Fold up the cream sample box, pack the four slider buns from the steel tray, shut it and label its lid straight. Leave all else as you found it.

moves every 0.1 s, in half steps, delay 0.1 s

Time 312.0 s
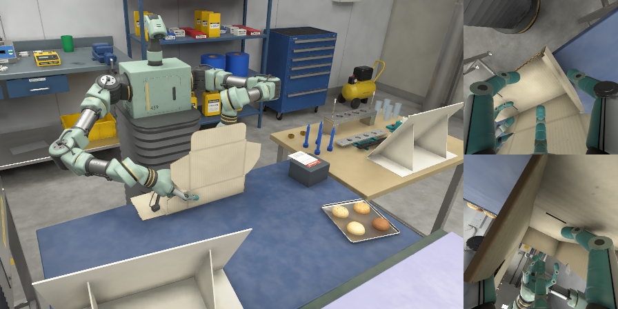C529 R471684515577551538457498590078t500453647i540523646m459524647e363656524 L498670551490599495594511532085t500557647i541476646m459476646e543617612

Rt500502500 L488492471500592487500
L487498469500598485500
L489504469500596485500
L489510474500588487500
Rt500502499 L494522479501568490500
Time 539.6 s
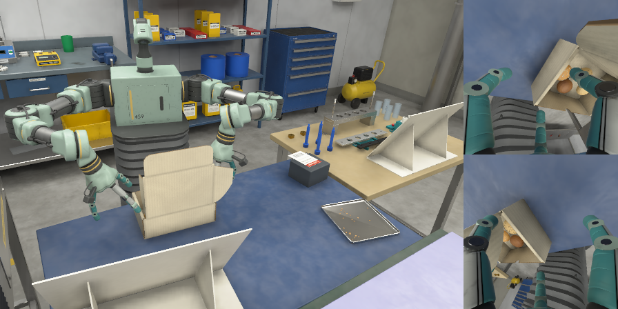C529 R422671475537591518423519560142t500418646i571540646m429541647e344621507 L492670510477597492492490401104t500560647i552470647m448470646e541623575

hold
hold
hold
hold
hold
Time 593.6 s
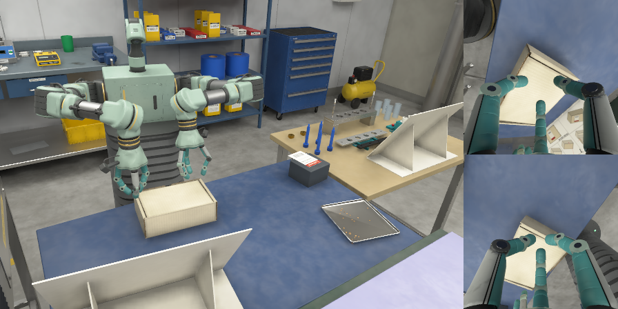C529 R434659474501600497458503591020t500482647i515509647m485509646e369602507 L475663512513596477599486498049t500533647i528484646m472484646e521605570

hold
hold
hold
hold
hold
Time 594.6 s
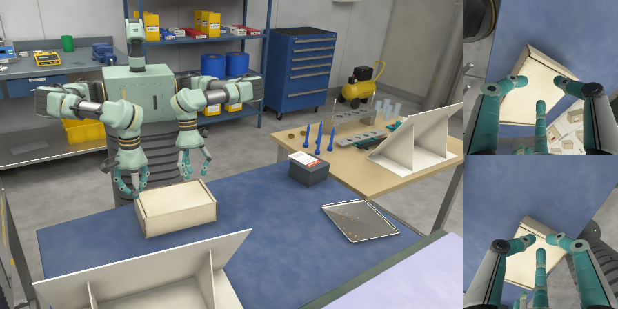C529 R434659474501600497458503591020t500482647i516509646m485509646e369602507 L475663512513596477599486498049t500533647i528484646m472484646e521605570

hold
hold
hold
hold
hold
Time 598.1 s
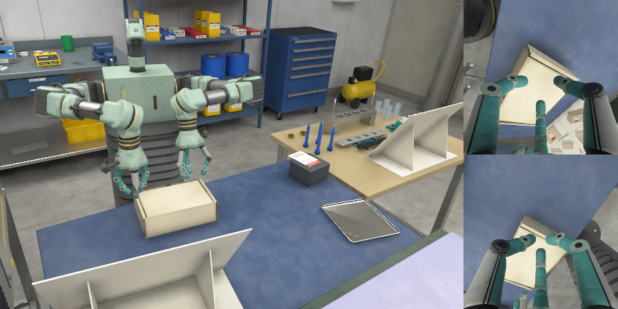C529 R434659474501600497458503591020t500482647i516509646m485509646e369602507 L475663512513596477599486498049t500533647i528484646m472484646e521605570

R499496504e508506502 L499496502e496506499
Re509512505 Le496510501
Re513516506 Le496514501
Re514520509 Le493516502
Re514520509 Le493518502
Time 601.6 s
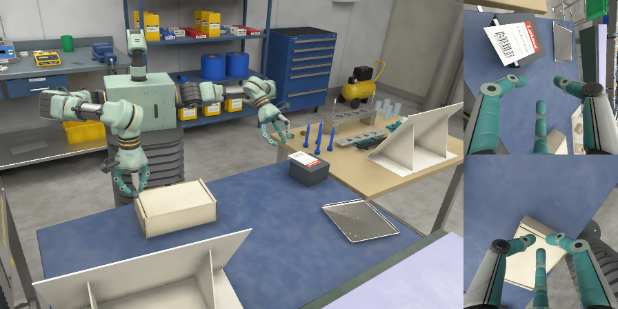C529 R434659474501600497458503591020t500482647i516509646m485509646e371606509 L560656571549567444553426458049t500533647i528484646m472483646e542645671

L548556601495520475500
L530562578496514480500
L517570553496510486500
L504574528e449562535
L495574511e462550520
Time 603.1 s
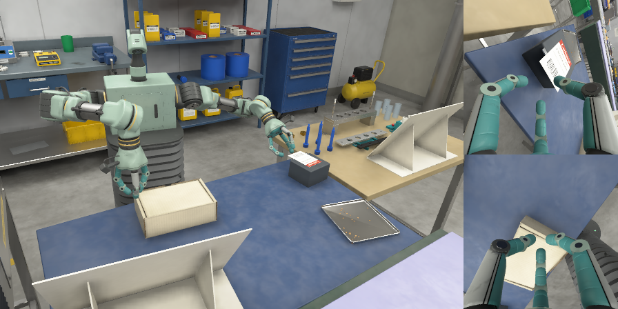C529 R434659474501600497458503591020t500482647i516509646m485509646e371606509 L568677587551557436536418455049t500533647i528484646m472483646e523671689

hold
L496496501
hold
R495496503
hold
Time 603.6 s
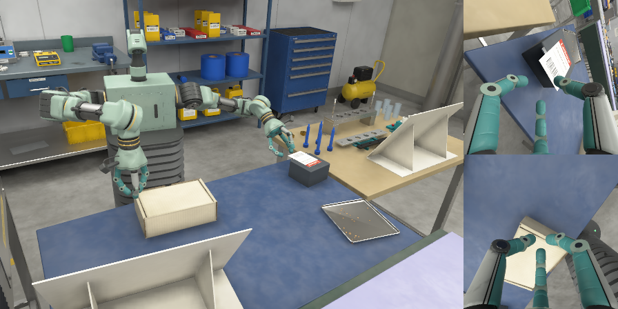C529 R434659474501600497458503591020t500482647i516509646m485509646e371606509 L567677587551557436536418455049t500533647i528484646m472483646e524670689

hold
R497498501
hold
hold
hold
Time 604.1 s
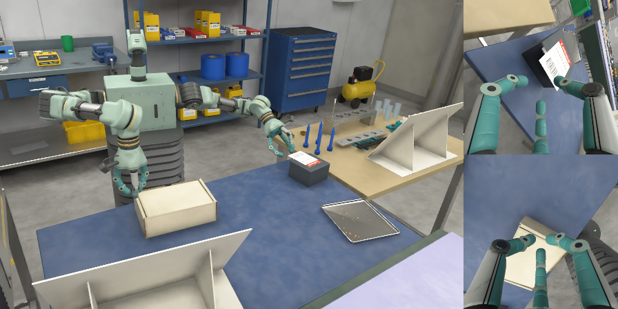C529 R434659474501600497458503591020t500482647i516509646m485509646e371606509 L567677587551557436536418455049t500533647i528484646m472483646e524670689

hold
hold
hold
hold
hold
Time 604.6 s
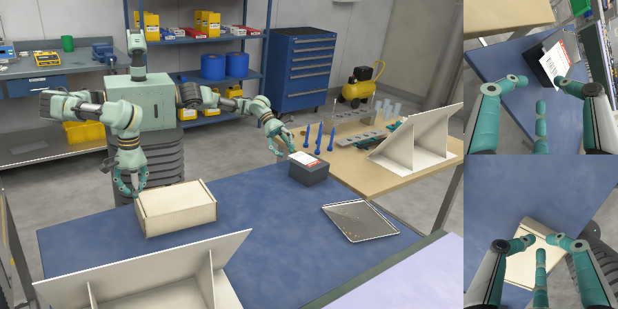C529 R434659474501600497458503591020t500482647i516509646m485509646e371606509 L567677587551557436536418455049t500533647i528484646m472483646e524670689

hold
hold
hold
hold
hold
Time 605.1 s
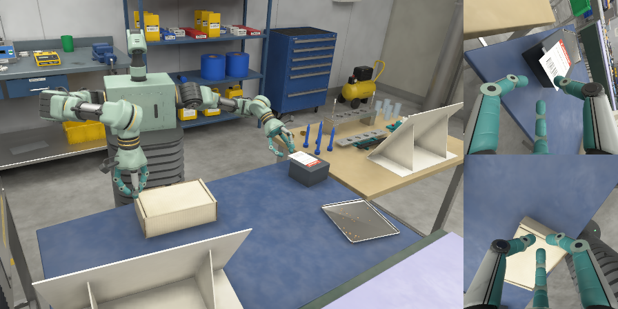C529 R434659474501600497458503591020t500482647i516509646m485509646e371606509 L567677587551557436536418455049t500533647i528484646m472483646e524670689

hold
hold
hold
hold
hold
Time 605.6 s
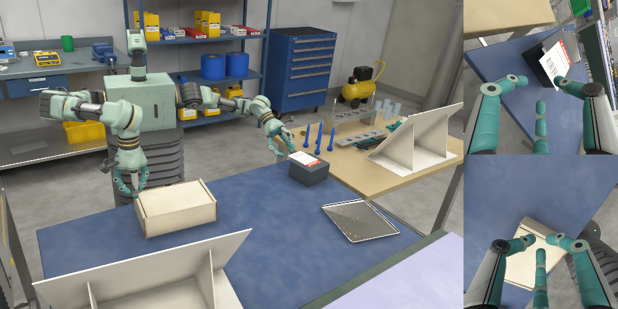C529 R434659474501600497458503591020t500482647i516509646m485509646e371606509 L567677587551557436536418455049t500533647i528484646m472483646e524670689

hold
hold
hold
hold
hold
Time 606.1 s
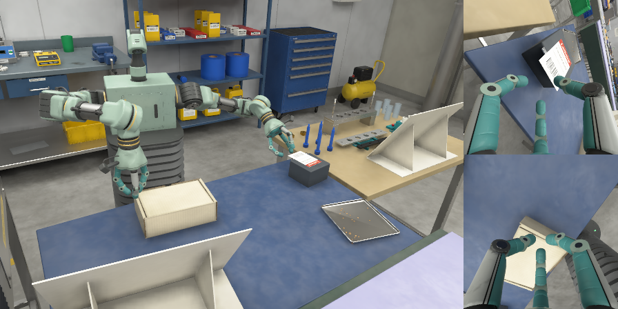C529 R434659474501600497458503591020t500482647i516509646m485509646e371606509 L567677587551557436536418455049t500533647i528484646m472483646e524670689

hold
hold
hold
hold
hold
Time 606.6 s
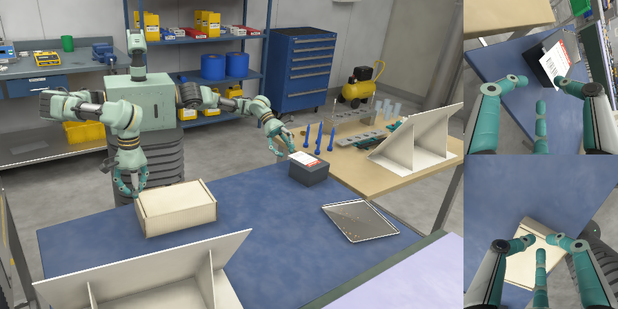C529 R434659474501600497458503591020t500482647i516509646m485509646e371606509 L567677587551557436536418455049t500533647i528484646m472483646e524670689

hold
hold
hold
hold
hold
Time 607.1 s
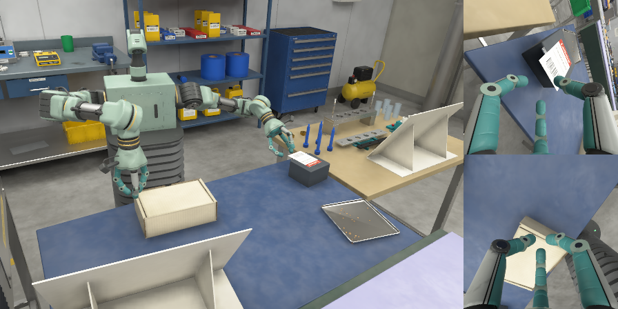C529 R434659474501600497458503591020t500482647i516509646m485509646e371606509 L567677587551557436536418455049t500533647i528484646m472483646e524670689

hold
hold
hold
hold
hold
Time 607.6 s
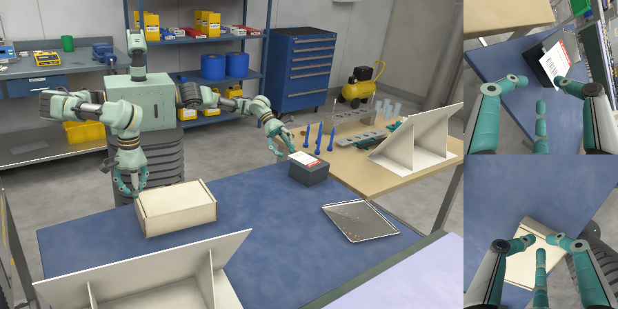C529 R434659474501600497458503591020t500482647i516509646m485509646e371606509 L567677587551557436536418455049t500533647i528484646m472483646e524670689

hold
hold
hold
hold
hold
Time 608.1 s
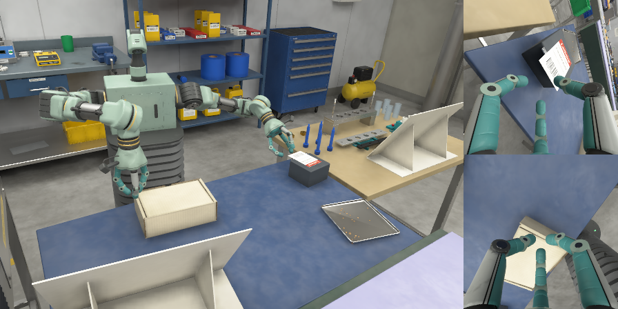C529 R434659474501600497458503591020t500482647i516509646m485509646e371606509 L567677587551557436536418455049t500533647i528484646m472483646e524670689

hold
hold
hold
hold
hold
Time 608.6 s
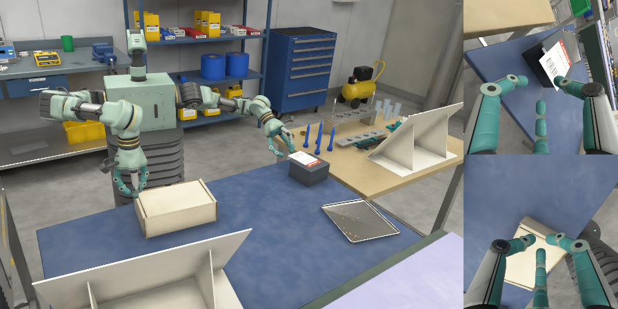C529 R434659474501600497458503591020t500482647i516509646m485509646e371606509 L567677587551557436536418455049t500533647i528484646m472483646e524670689

hold
hold
hold
hold
hold
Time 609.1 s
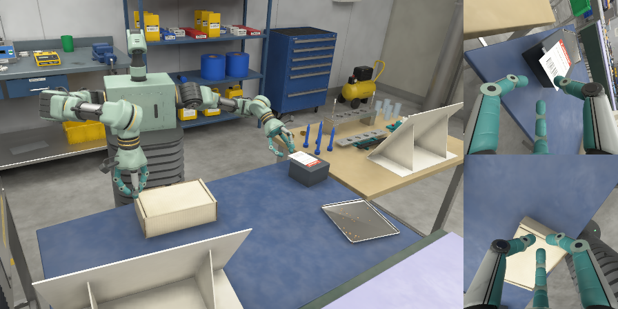C529 R434659474501600497458503591020t500482647i516509646m485509646e371606509 L567677587551557436536418455049t500533647i528484646m472483646e524670689

L506494495t500496500i498501500m502501500
L511494491t500495500i492505500m508505500
L517494484t500494499m508505500
L519494481t500494500i496502500m504502500
L517494478t500499500
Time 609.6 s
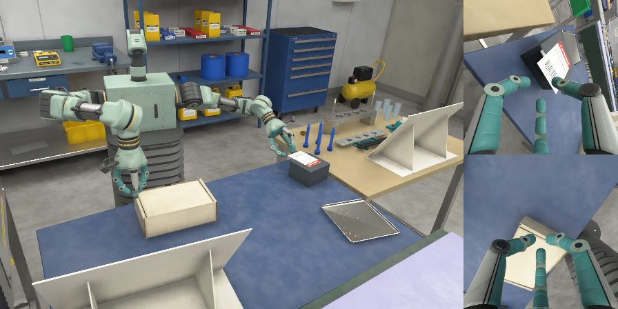C529 R434659474501600497458503591020t500482647i516509646m485509646e371606509 L569677586551557436536418455036t500527646i522488646m478487646e526669687

L517494478t500496499i495502498m505503498
L515496478t500498500i498501500m502501500
L515496479t500495499i496503499m505503499
L511496485t500492497i491505496m509505496
Lt500499500i499501500m502501500
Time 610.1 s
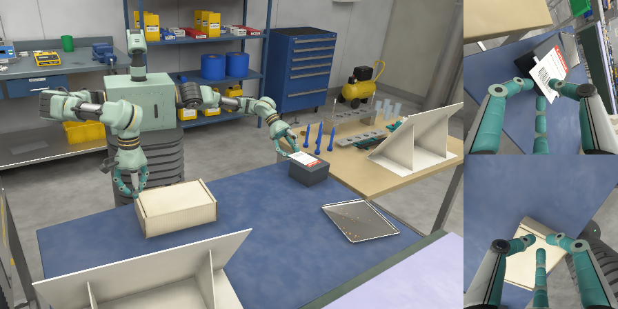C529 R434659474501600497458503591020t500482647i516509646m485509646e371606509 L573676581551557436536418455027t500522646i519489646m482489646e530666684

Lt500503502i503498502m497498502
L497496501t500505502
Le502504494
hold
hold
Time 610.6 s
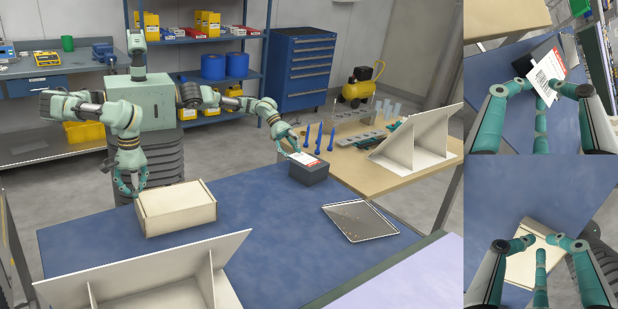C529 R434659474501600497458503591020t500482647i516509646m485509646e370606509 L574676580551557436536418455030t500523646i520489647m481489647e530666683

hold
hold
Lt500495501i496502501m504502501
Lt500493500
Lt500492499m504503500
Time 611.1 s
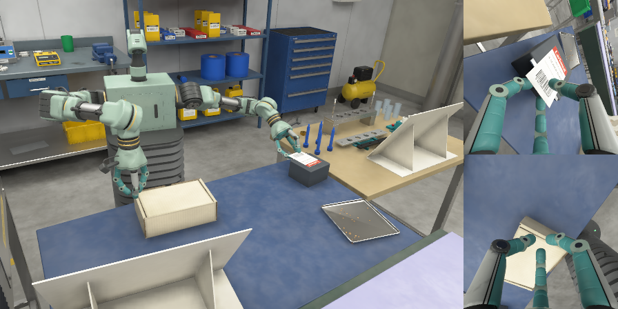C529 R434659474501600497458503591020t500482647i516509646m485509646e370606509 L574677580551557436536418455027t500521647i519489647m482489647e530667683

Lt500490497i496503499m504503499
Lt500490497
Lt500491497
Lt500491497
Lt500492497
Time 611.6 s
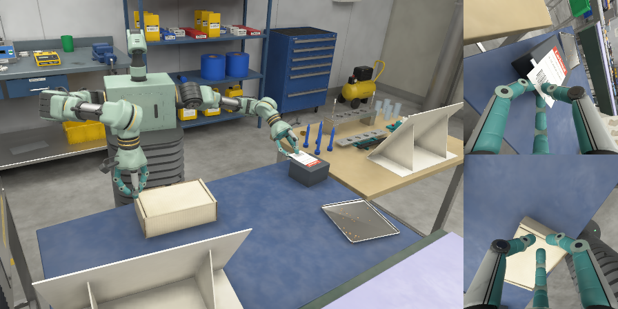C529 R434659474501600497458503591020t500482647i516509646m485509646e371606509 L574676580551557436536418455011t500507644i514492647m486492647e530667683

Lt500492498i499500500
Lt500493498i498501499m502502499
Lt500492497i497502499m502503498
Lt500491496i496503498m503505497
Li496505498m503506497
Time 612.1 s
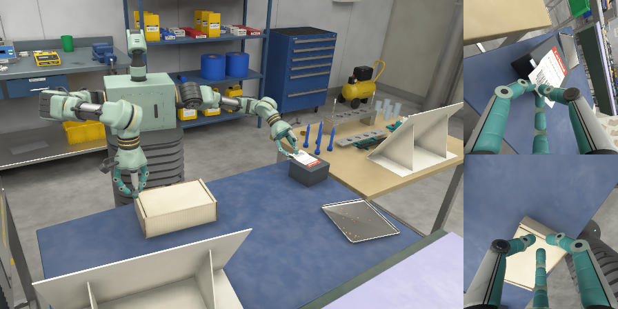C529 R434659474501600497458503591020t500482647i516509646m485509646e371606509 L574676580551557435536418455009t500503644i514491647m486490647e530667683

Li496506497m504508497
hold
hold
hold
hold
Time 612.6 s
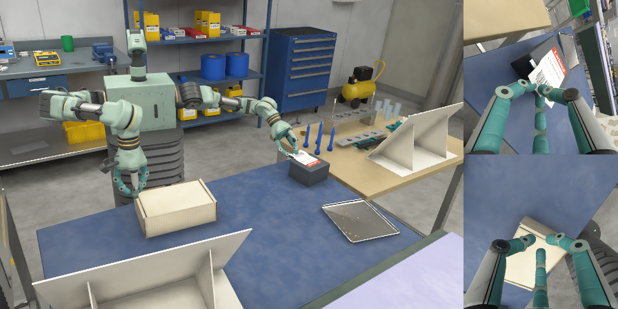C529 R434659474501600497458503591020t500482647i516509646m485509646e371606509 L574676580551557435535418455008t500503644i514491647m486491647e530667683

hold
hold
hold
hold
hold
